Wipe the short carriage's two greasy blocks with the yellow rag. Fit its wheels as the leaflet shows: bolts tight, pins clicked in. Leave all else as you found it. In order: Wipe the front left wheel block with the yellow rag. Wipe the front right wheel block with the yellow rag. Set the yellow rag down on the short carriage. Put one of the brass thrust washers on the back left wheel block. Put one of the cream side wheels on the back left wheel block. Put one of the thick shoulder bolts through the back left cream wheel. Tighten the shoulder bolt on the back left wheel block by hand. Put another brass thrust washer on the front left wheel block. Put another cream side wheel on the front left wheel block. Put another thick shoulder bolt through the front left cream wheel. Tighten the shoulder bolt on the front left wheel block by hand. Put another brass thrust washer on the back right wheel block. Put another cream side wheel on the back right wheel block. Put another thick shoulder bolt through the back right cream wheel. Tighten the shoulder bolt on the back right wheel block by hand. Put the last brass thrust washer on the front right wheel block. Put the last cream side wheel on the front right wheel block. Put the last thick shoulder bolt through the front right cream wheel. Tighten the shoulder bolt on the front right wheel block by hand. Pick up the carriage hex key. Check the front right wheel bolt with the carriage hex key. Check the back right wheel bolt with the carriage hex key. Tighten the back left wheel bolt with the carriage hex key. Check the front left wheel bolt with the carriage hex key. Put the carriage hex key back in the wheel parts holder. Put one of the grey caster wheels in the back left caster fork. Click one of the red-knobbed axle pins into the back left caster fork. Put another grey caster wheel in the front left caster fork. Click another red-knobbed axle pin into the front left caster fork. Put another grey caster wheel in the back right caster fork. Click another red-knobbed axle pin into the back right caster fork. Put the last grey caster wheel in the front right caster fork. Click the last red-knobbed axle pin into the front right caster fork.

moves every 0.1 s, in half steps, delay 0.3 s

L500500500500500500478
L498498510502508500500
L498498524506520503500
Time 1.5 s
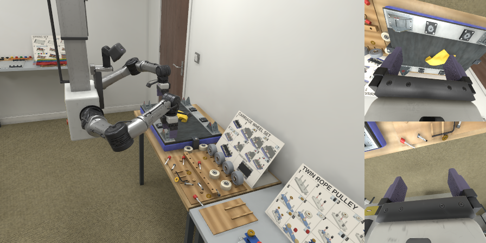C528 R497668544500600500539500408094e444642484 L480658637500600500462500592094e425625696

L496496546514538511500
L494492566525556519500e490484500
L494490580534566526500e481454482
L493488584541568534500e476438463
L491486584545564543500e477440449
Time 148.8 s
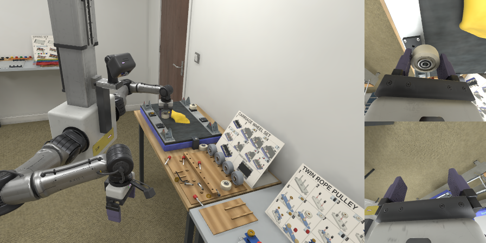C528 R465655398500600500477500403094e388629381 L484695650500600500599500513058e411659679

L445506582502462500500
L461504560502472500500
L478502535500484500500
hold
L500500502
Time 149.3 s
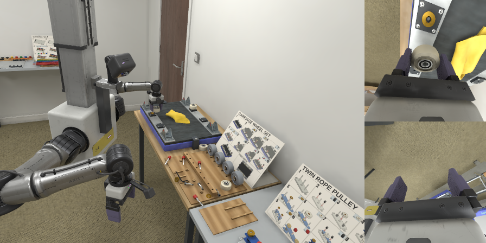C528 R465655398500600500477500403094e388629381 L466697676500600500587500550058e387662674

hold
hold
hold
L495506507
L489516516e489506496
L483528529e485512493
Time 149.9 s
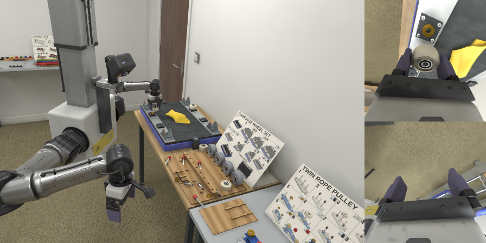C528 R465655398500600500477500403094e388629381 L464697678500600500584500554058e384662673

L477536537e483514491
L481534529502500500500
L488530520
L494518509
L499510504
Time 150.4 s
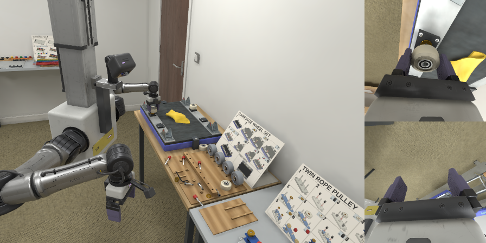C528 R465654398500600500477500403094e388629381 L461703684500600500584500554058e381664672

hold
hold
hold
L500500500500500500510
hold
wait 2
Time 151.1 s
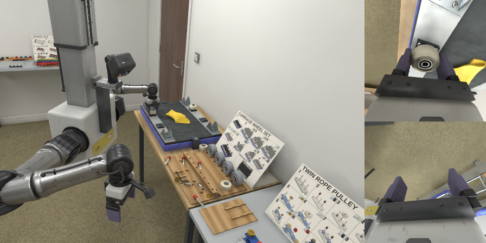C528 R465655398500600500477500403094e388628381 L459708687499600501584500554058e379664671

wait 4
L500498500
hold
L500490498
L503478492
L511468484
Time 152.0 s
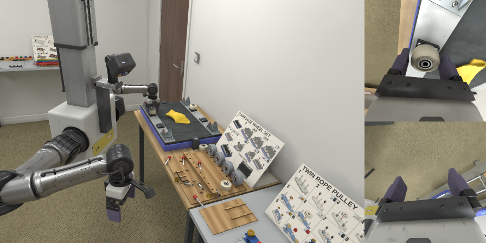C528 R465655398500600500477500403094e388628381 L459708687500600501584500554068e379664671

L519460471
L522462465e521500508
L520474469e521502508
L514486478
L506494491
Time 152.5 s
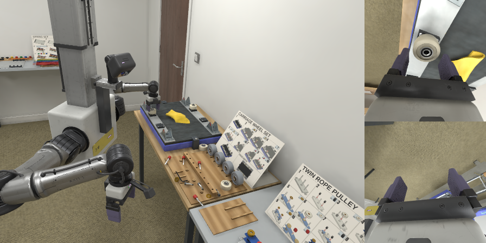C528 R465655398500600500477500403094e388628381 L461701683500600501584500554068e381662672

hold
hold
hold
hold
L507500483500498500460
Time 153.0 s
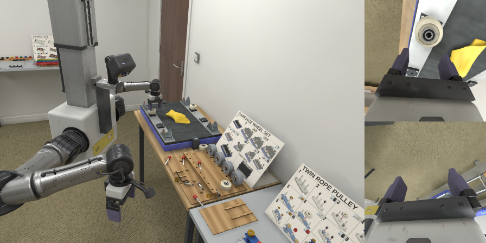C528 R465655398500600500477500403094e388629381 L465697678499600501584500554068e384662673

L515500462500494500460
L528500434500488500460
L536500411500486500500e542502514
L543500396498484500460e564500516
L546498388498482500466e576496518
L547498386500480500500e588488518
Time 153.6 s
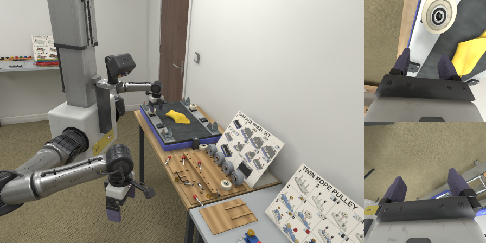C528 R465655398500600500477500403094e388629381 L468697671500600501582500558063e387661675

L549498385500480500500e601486516
L549500385498482500500e617486507
L549500385498482500500
L547498385498480500500
L547498385498480500500
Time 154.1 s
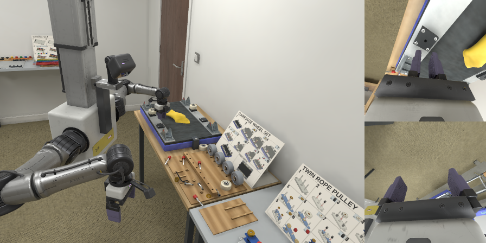C528 R465655398500600500477500403094e388629381 L481697638499600501569500572020e409659679

L549500385500482500500
L549502383500482500500
L549506385498480498500e633480440
L547512386498480498500e623482435
L547516386498482500500e620486422
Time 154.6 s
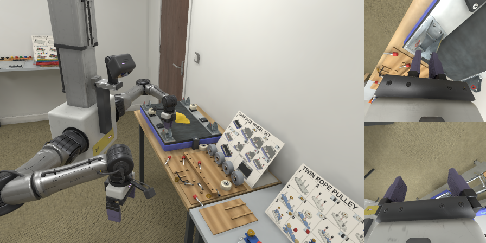C528 R465655398500600500477500403094e388629381 L494697607499600501556500583020e444655675

L547520386498482500500
L547522386498482500500
L547524386498482500500
L549524387500482498500
L549522387500480498500e574504393
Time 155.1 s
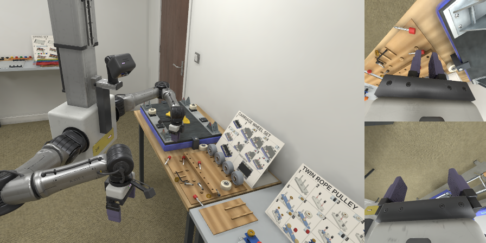C528 R465655398500600500477500403094e388629381 L507701576499600500540500592020e478651656

L549522387498480500500e565506390
L548522389498482500500e554512392
L547524386498482498500e546514388
L546524388498482498500e539512387
L545522394498482498500
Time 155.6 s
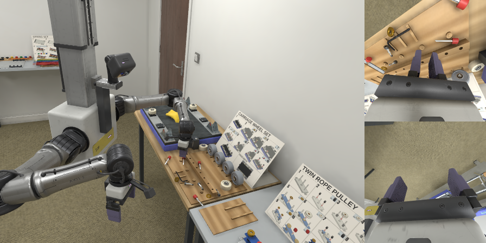C528 R465654398500600500477500403094e388628381 L519707546499600500523500597020e500653628

L544520404500484498500
L533516427500488500500
L523510453498492500500
L514504480498496498500
hold
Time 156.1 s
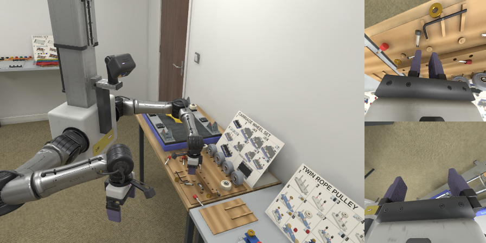C528 R465655398500600500477500403094e388629381 L530713518499600501508499600020e509656598

L502500500
hold
L500502500
L500516500
L500532500
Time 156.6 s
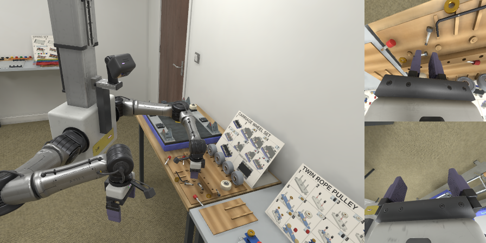C528 R465655398500600500477500403094e388629381 L532714513500600500505500600020e510658591

L500548500
L500558502
L500554502500502500500
L500540500e499512492
L500526500e498508498
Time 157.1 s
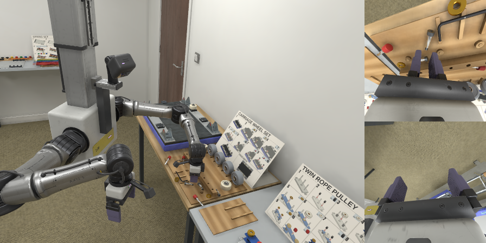C528 R465655398500600500477500403094e388629381 L532720513500600500505500600020e510661591

L502514500e501506496
L500508500e500502498
Le500500498
hold
L500500500
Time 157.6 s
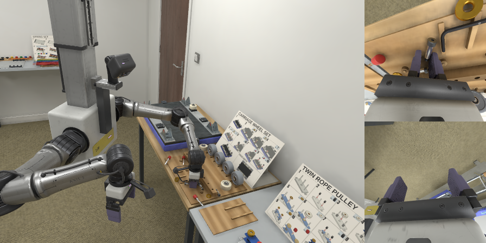C528 R465655398500600500477500403094e388629381 L533731513500600500506500600020e509666590

L500500500500500500480
hold
hold
hold
hold
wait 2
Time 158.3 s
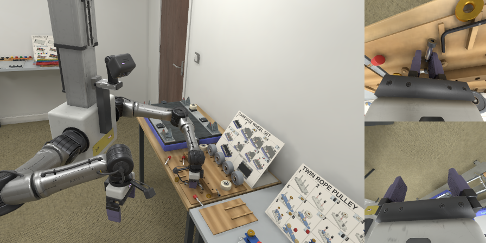C528 R465655398500600500477500403094e388629381 L532731513500600500506500600016e509666590

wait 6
L500498500
L500494500
L502484500
L506472503
L521460508
L540456517
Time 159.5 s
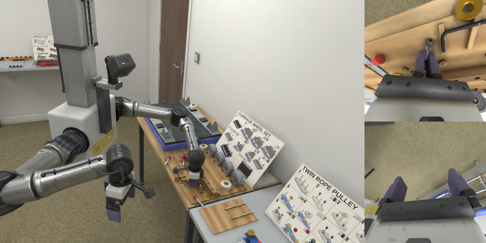C528 R465655398500600500477500403094e388629381 L532730513500600500506500600009e509666590

L568464528
L591476537500502498500
L606488541
L610496544500502498500
L600508540
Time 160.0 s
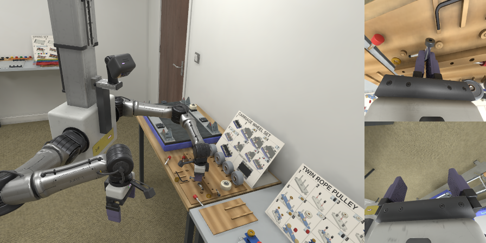C528 R465655398500600500477500403094e388629381 L541721517500600500506500600009e510661591

L583518533500502498500e499506459
L555530522e498514465
L530538512e496520475
L511538504500500498500
L504526501
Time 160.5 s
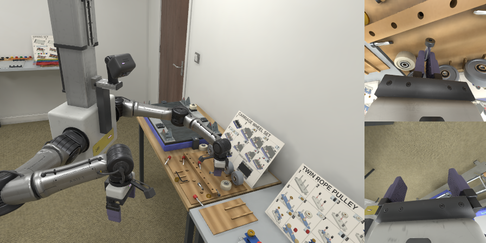C528 R465655398500600500477500403094e388629381 L568721528500600500508500600009e510663584

L502518500
L500510500
L500504500
hold
hold
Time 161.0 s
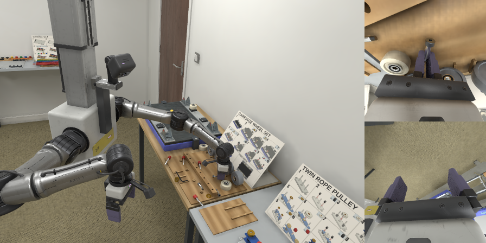C528 R465655398500600500477500403094e388629381 L572729529501600500508500600009e509667580

hold
L498500500500500500511
hold
L500500500
hold
hold
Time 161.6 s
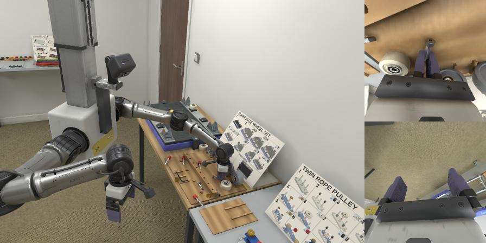C528 R465655398500600500477500403094e388629381 L572729529501600500508500600009e509667580

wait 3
L500498500
L500496500
L500488500
L500476500
L502468500
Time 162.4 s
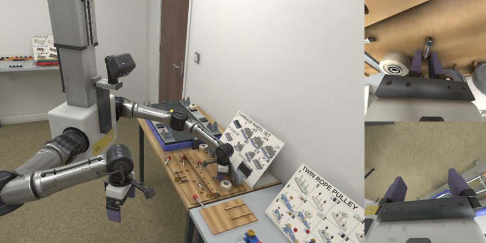C528 R465655398500600500477500403094e388629381 L572729529501600500508500600020e509667580

L502468500
L500478500
hold
hold
L500500500
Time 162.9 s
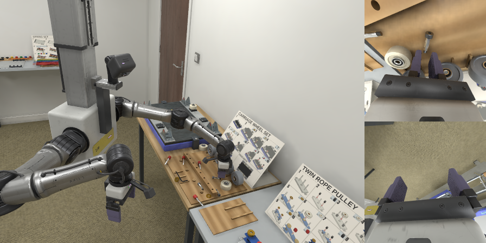C528 R465655398500600500477500403094e388629381 L572723529501600500508500600020e510664582

hold
L498498500500506498507
L498494500501516496500
L496490501501534494500
L492488501502556488500
L489490502505572485500e499482540
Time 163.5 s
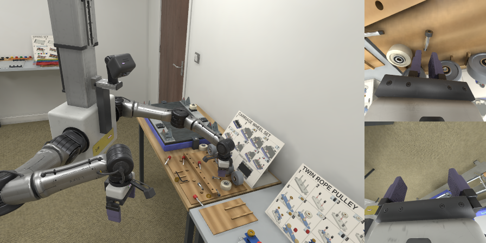C528 R465655398500600500477500403094e388629381 L572722529501600500508500600020e510664582

L487492502509582481500e499482538
L487490502511586482500e500482535
L487492502513586482500
L488490500518586481500
L487492502520586479500
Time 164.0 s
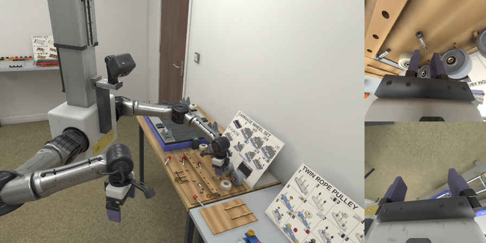C528 R465655398500600500477500403094e388629381 L569719530514599500559492580027e510660590

L487492502524584480500e498478524
L487492502528582481500
L488488500530582481500
L486492499532582481500
L486490501536580480500e498476512
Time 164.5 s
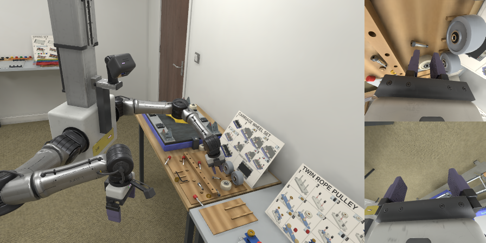C528 R465655398500600500477500403094e388629381 L566717530531595499595469511027e509656598

L487490502538578478500e496468511
L488490500540578479500e497468508
L487490502544576480500e497470504
L487490502546572480500e498470500
L488492500546568480500e496468499
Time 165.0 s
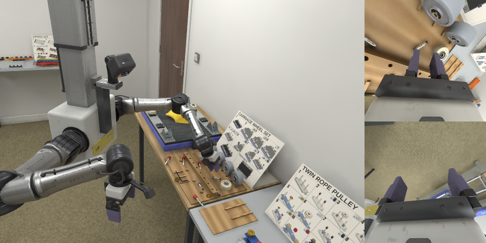C528 R465655398500600500477500403094e388629381 L562714530548588498565463434027e508649602

L490492500540556483500
L492494501528540489500
L496496499518522493500
hold
L500500500
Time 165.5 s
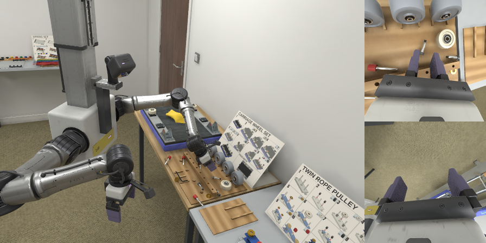C528 R465655398500600500477500403094e388629381 L559712530562579497505492400027e508641603

hold
hold
hold
hold
hold
hold
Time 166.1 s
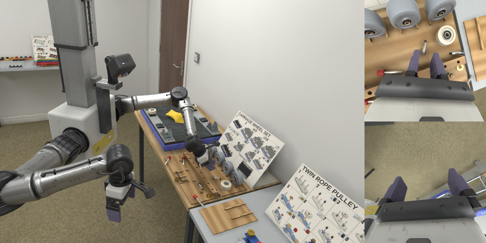C528 R465655398500600500477500403094e388629381 L559711530564577497495500400027e507640602

hold
L506514499
L514530499
L521548496
L523558496500498500500
L517554497
L508540499
L504526501
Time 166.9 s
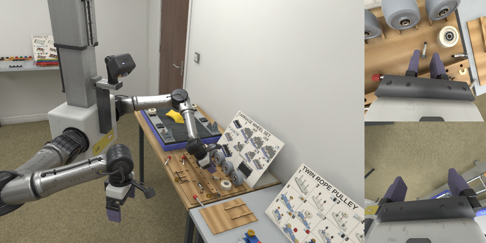C528 R465655398500600500477500403094e388629381 L561715530564577497495500400027e508644600

L502516500
L500508500
hold
hold
L500500500500500500473
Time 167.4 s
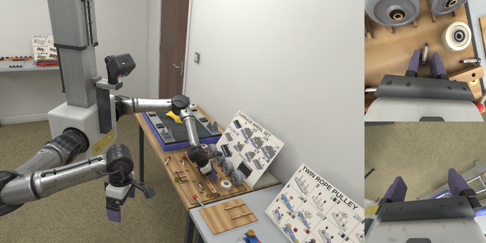C528 R465655398500600500477500403094e388629381 L564727530564577497496500400027e509651597

hold
L500500500
hold
hold
hold
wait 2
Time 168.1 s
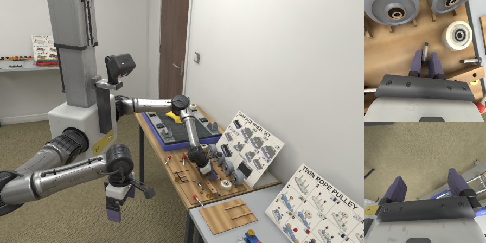C528 R465655398500600500477500403094e388629381 L564727530564577497496500400019e509651597

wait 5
L500496500
L500488502498498500500
L497476508496494501500
L486466520487486502500
L473458540475472504500e487476561
L458460564460456507500
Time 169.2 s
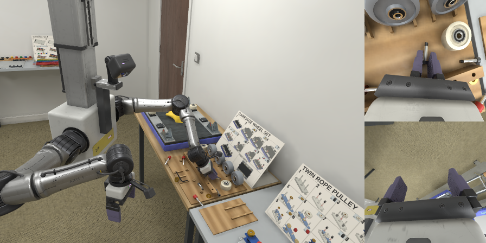C528 R465655398500600500477500403094e388629381 L564726530564577497496499400015e509651598

L445464582450444509500
L439470593445436511500
L436472594445430512500
L436472594447428513500
L436470594449428513500e432506608
